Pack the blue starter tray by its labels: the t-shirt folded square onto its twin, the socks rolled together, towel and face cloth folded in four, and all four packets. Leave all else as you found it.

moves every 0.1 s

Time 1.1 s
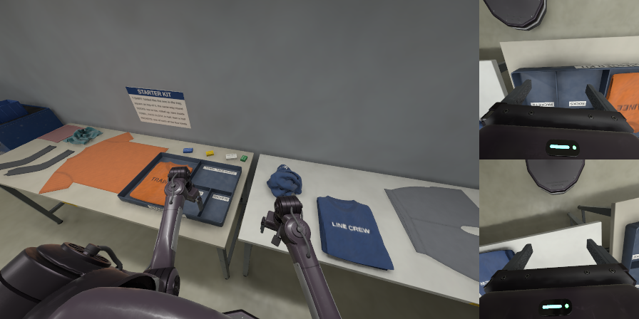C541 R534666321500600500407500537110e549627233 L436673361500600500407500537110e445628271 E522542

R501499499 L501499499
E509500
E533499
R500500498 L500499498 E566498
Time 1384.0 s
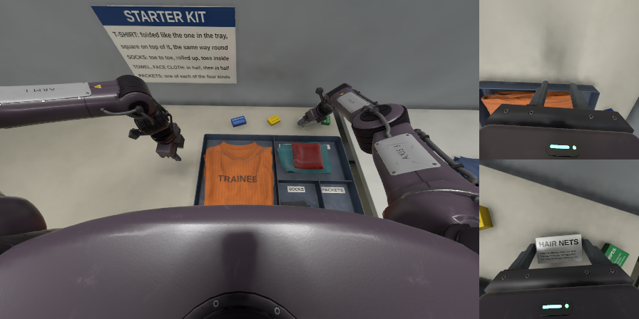C563 R587672398487594532593500538095e576573307 L437639328499600508502492600044e381540285 E500563

hold
R500497497500500500497
hold
R499498496500500500497
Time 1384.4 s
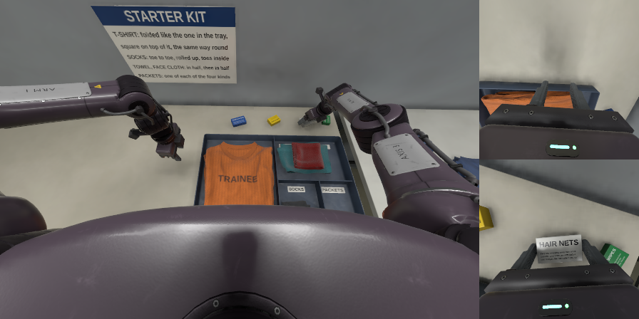C563 R587672398487594532593500538089e575574307 L437639328499600508502492600044e381540285 E500563

hold
R500498496500500500497
R499498496
hold
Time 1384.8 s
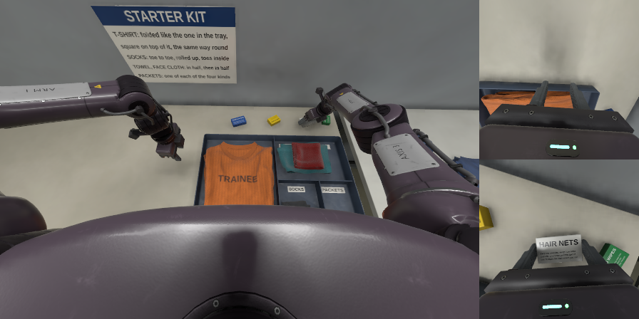C563 R587672398487594531593500538084e575573307 L437639328499600508502492600044e381540285 E500563

hold
hold
hold
R500488496
R500477494500501500500
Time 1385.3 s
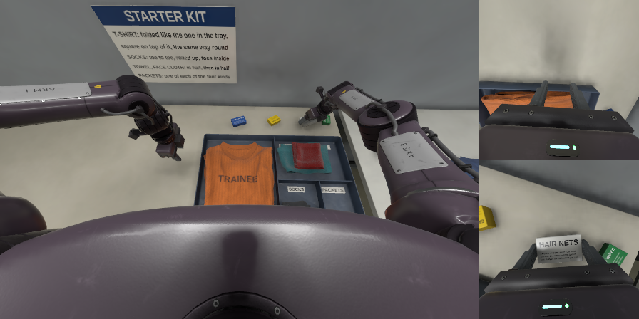C563 R587669398487594532593500537084e578571307 L437639328499600508502492600044e381540285 E500563

R501467491
R501464486500501500500
R501465478500503500500
R501469469500505500500
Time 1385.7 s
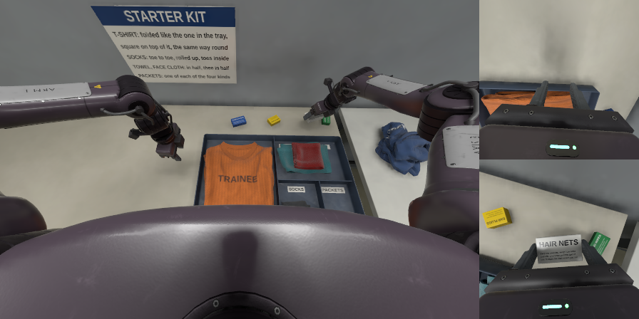C563 R588655391489594533594500534084e595555302 L437639328499600508502492600044e381540285 E500563

R502475461500506500500
R502480455500506500500
R502488454499505501500
R502495456499505501500
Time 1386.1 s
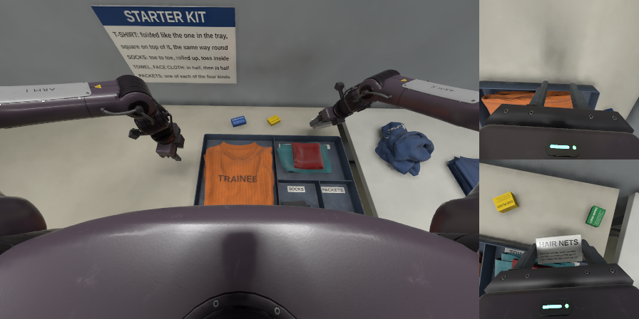C563 R590647373491594534597500525084e612548286 L437639328499600508502492600044e381540285 E500563

R503499457500505500500
R503500457500505500500
R503499456499505500500
R503499455499504500500
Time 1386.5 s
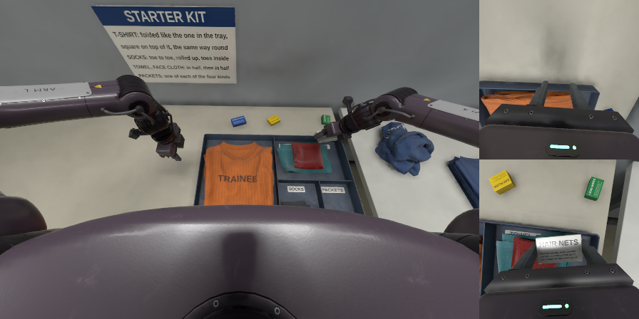C563 R591647354494594534598500518084e621548271 L437639328499600508502492600044e381540285 E500563

R503500455500504500500
R503500455500505501500
R503500455500505501500
R503500455500505500500
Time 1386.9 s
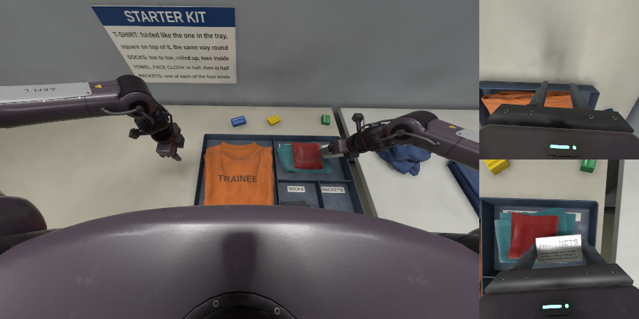C563 R593648335496594535599500510084e627550253 L437639328499600508502492600044e381540285 E500563

R503500456499505500500
R503500457499504500500
R503504457500503500500
R502508457500503500500e495504460
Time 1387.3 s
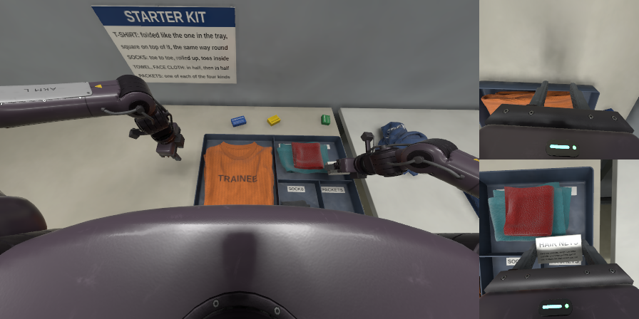C563 R595649316498594534600500504084e627551234 L437639329499600508502492600044e381540286 E500563

R503511457500503500500
R503513460500503500500
R502512466500503500500
R501509477
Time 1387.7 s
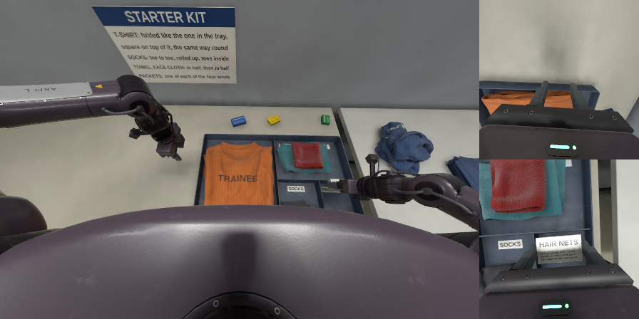C563 R596654302500594534600500500084e624551218 L437639329499600508502492600044e381540286 E500563

R500504488
R500501495
hold
hold
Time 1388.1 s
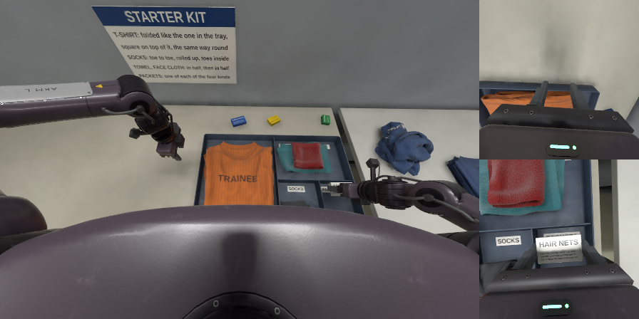C563 R596655299500594534600500500084e623550215 L437639329499600508502492600044e381540286 E500563

R500502500e503497508
R500506501e505495514
R500511502e507495519
R500513503e505496522
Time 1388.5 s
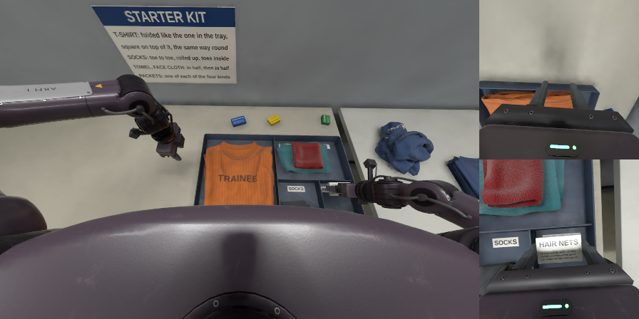C563 R597659300500594534600500500084e625548220 L437639329499600508502492600044e381540286 E500563

R500515503e506498523
R500514502
R500511502
R499508501
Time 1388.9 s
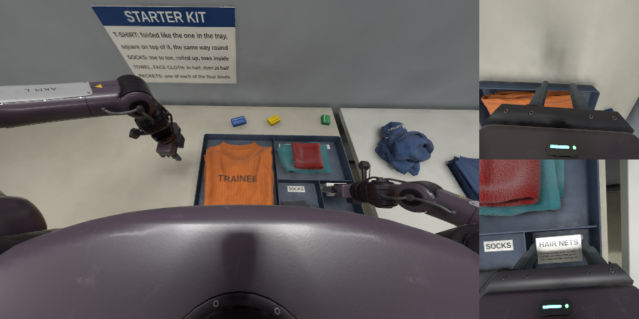C563 R597665301500594534600500500084e627548228 L437639329499600508502492600044e381540286 E500563

hold
hold
R500499499
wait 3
R499500499
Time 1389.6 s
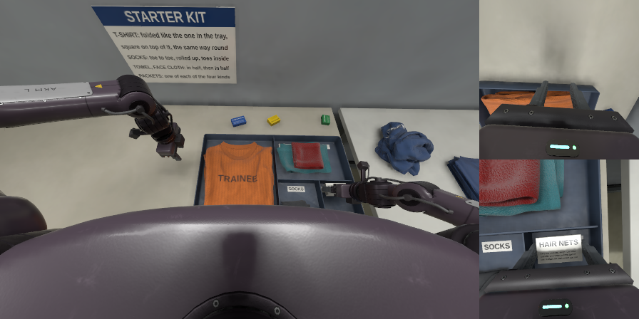C563 R597665301500594534600500500084e627548229 L437639329499600508502492600044e381540286 E500563

R499501499
R500503499
R500504499
R499505499
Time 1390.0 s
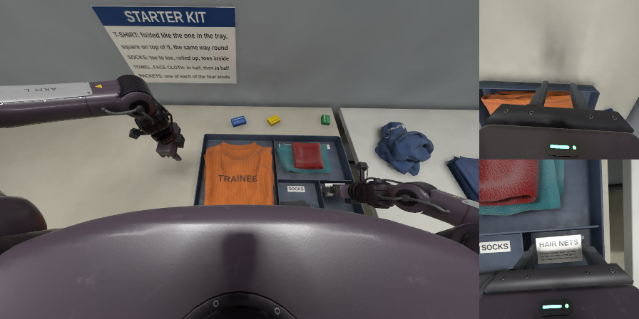C563 R597667301500594534600500500084e627549231 L437639329499600508502492600044e381540286 E500563

R499505499e502500511
R499505499e501499511
R499505498e501501509
R500504499
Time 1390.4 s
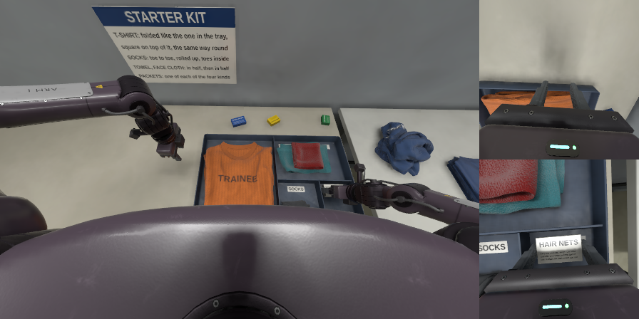C563 R597670301500594534600500500084e627549234 L437640329499600508502492600044e381540286 E500563

R500502499
hold
R499500499
hold
hold
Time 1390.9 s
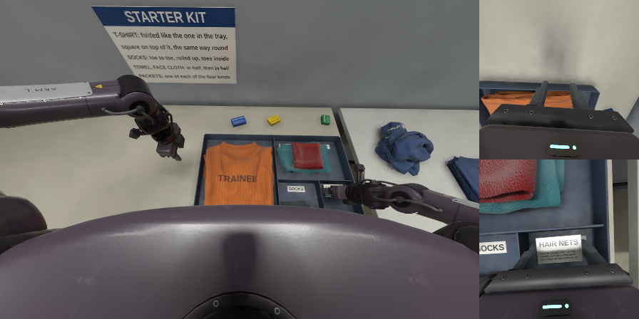C563 R597671301500594534600500500084e627549235 L437639329499600508502492600044e381540286 E500563

R499499499500500500511
hold
hold
hold
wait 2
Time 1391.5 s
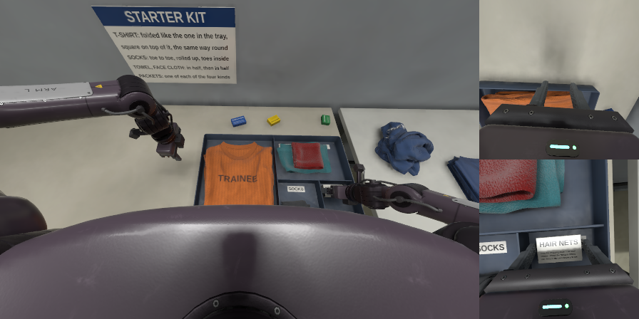C563 R597671301500594534600500500095e627549235 L437639329499600508502492600044e381540286 E500563

hold
hold
R500488496
R500476493
R500467494
